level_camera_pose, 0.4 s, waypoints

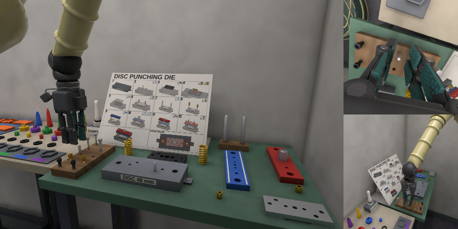R -309 231 636, -1 100 0, 29 0 96, 26. Base. Camera 1114, 0 24 97, 100 0 0
R423558409499600500529500596026 B500500500

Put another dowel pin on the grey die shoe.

R423566409
